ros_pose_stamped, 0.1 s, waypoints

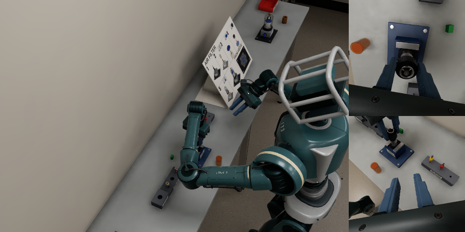R 401 -80 195, 41 58 -70, 87 -48 11, 25. L 477 108 112, 0 0 -100, 100 7 0, 34. Base. Camera -209 1053 1549, 44 -52 -74, -79 -61 -5
right_pose: {position: {x: 0.4014, y: -0.0795, z: 0.1949}, orientation: {x: -0.784, y: -0.487, z: -0.354, w: 0.152}}
right_gripper: {position: 0.0252}
left_pose: {position: {x: 0.4771, y: 0.1079, z: 0.1122}, orientation: {x: -0.682, y: -0.731, z: -0.001, w: 0.001}}
left_gripper: {position: 0.0342}
base: {forward: 0.0000, left: 0.0000, turn_left: 0.000}

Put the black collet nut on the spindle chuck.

right_pose: {position: {x: 0.4013, y: -0.0796, z: 0.1949}, orientation: {x: -0.784, y: -0.487, z: -0.354, w: 0.152}}
left_pose: {position: {x: 0.4771, y: 0.1080, z: 0.1008}, orientation: {x: -0.682, y: -0.731, z: -0.001, w: 0.001}}
left_gripper: {position: 0.0000}
base: {forward: 0.0003, left: -0.0001, turn_left: 0.000}
